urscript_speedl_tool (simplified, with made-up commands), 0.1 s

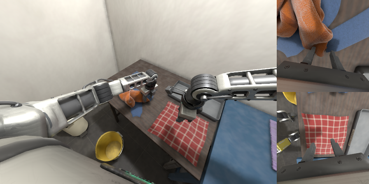R 195 393 212, 5 99 13, 39 -14 91, 50. L 71 536 420, 0 100 0, 80 0 60, 48. Base. Head 18 48. Camera 1354, 0 74 67, 100 0 0

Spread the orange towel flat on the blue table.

right: speedl(in_tool([0.000, 0.000, 0.000, 0.00, 0.00, 0.00]), a=5)
right: rq_move(139)
left: speedl(in_tool([-0.003, -0.003, 0.040, 0.00, 0.00, 0.00]), a=5)
left: rq_move(145)
set_base([0.000, 0.000, 0.00])
set_head([0.00, 0.00])
